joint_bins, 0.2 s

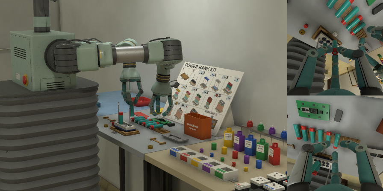R joints 93 22 -106 90 -104 77 -27, 529 -52 80, -1 18 -98, -35 -92 -17, 30, tips 0 -23 147, 20 12 147, -20 11 146. L joints 82 26 -83 109 -119 99 37, 429 21 127, -9 -25 -96, 97 -26 -2, 14, tips 0 14 147, 13 -8 146, -13 -7 147. Torso joints 348. Base. Camera -588 -1786 577, 50 84 -20, 86 -51 -1

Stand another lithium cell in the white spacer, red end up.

131 113 114 118 123 134 93 55 128 128 128 128 128 128 128 128 128 139 111 109 125 127 139 103 0 128 128 128 128 128 128 128 128 128 128 128 128 128
